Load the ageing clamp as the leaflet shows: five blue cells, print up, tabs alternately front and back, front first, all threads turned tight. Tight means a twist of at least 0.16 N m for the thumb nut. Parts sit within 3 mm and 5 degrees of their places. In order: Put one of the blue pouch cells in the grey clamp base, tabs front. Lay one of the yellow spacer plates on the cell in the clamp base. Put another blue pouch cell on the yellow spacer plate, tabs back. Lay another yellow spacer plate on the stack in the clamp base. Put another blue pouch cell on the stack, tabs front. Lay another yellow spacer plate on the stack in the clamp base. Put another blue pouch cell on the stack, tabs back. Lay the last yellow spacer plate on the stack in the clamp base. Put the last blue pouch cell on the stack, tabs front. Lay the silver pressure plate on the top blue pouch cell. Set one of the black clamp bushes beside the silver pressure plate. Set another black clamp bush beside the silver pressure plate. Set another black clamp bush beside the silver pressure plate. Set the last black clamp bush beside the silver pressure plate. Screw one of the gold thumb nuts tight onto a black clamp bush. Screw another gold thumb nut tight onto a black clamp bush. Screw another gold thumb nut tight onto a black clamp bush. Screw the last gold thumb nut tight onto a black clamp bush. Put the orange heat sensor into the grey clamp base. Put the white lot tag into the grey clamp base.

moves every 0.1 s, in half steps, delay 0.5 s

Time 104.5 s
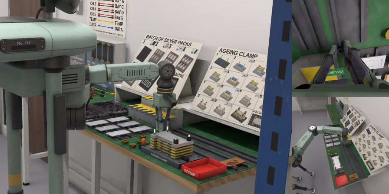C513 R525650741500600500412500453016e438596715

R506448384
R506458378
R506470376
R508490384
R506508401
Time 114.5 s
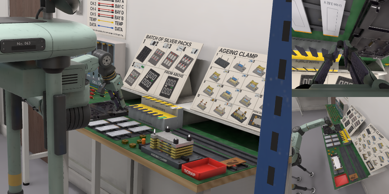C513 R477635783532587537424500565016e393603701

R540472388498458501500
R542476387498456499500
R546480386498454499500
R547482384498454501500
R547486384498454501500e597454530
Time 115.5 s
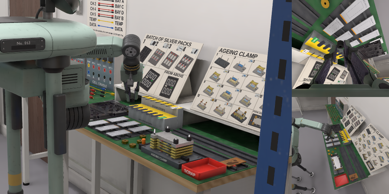C513 R493615728501587549400500501016e402571698

R549516389498460501500e627490501
R545530401498466499500e613500498
R538542417499472498500e595500493
R522542451499482498500e559502494
R512538476
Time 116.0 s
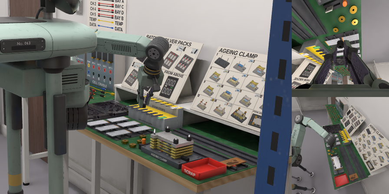C513 R505613699482587546407500463016e431560702

R504524493
R501510498498500501500
hold
hold
R500510500
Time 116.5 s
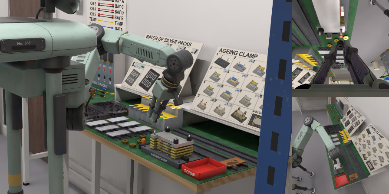C513 R515622676470587539421500439016e457558701

R500522500
R500528500
R500526500
R499522498
R500518500
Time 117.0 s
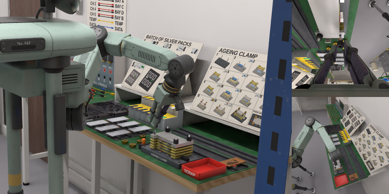C513 R515624675470587538421500439016e458559701

hold
R500504500
hold
R500500500
R500500500500500500510
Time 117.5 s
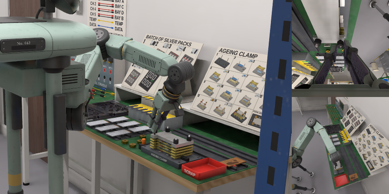C513 R515630675470587538421500439016e459561702

R500500500500500500508
hold
hold
hold
hold
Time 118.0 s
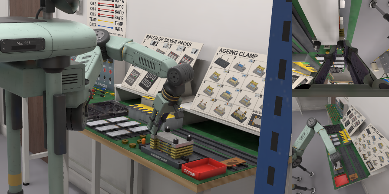C513 R515631675470587538421500439016e460562702

R500468500
R493440506499494496509e475490499
R466450526491470484500e417508516
R437488550481446470500
R424536562476428459500
R427568559475422455500
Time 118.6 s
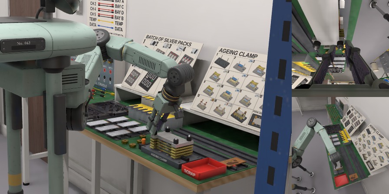C513 R515631675470587538421500439024e460562702

R440586547476426459500
R456586535480438466500
R474572519488460478500
R488550509495480489500
R497526503499492496500
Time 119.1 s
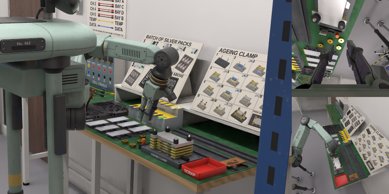C513 R505625684478596520445505417033e434567706

R498508501499498498500
R500500500
hold
R500504500
R500518500
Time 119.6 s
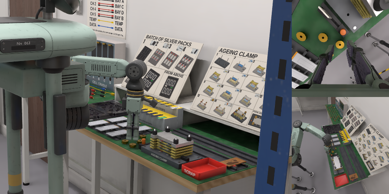C513 R495644692499600500489500401033e406585705

R500534500
R501534502
R498524501
hold
hold
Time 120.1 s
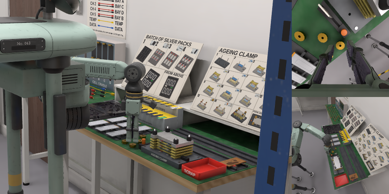C513 R494646692500600500490500401033e405586705

hold
R500500500500500500487
hold
hold
hold
